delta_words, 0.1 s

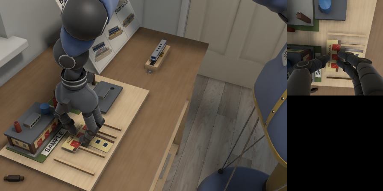R -139 621 528, -1 100 0, 93 1 -36, 20, tips 0 -26 177, 15 17 178, -15 15 179. Camera 667, 4 67 74, 100 -6 0

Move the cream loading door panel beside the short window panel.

R up 4 tipaway 0 close 15t500510497i500497499m500491497
